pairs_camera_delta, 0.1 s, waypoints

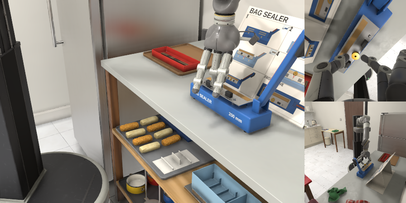R 209 -68 1092, 1 89 45, -47 40 -78, 33, tips 0 -30 176, 30 124 158, 0 27 178, -30 123 158. Base. Camera 547, -1 -89 -46

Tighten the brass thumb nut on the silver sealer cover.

position x=-1 y=+0 z=+1 rotation rx=-0.3 ry=-34.7 rz=-17.8 thumb thumb_x=+0 thumb_y=+1 thumb_z=+0 index index_x=+0 index_y=+0 index_z=+0 middle middle_x=+0 middle_y=-1 middle_z=+0 ring ring_x=+0 ring_y=+1 ring_z=-1 | base forward=+0 left=+0 turn_left=+0.0
